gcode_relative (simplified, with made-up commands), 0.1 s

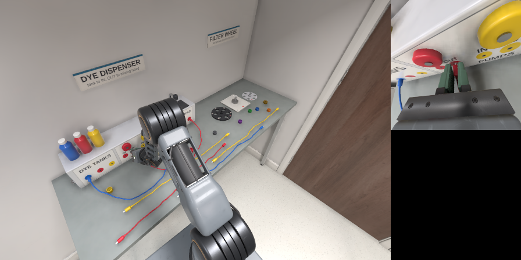R 621 22 59, 83 25 -50, 9 -95 -31, 12. Base. Camera 4 117 747, 57 -43 -70, -60 -80 0

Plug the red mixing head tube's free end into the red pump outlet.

G91 G1 X3.9 Y-0.2 Z0.0 A0.0 B0.0 C0.0 S0.5
M100 (base) -0.3 0.0 0.0
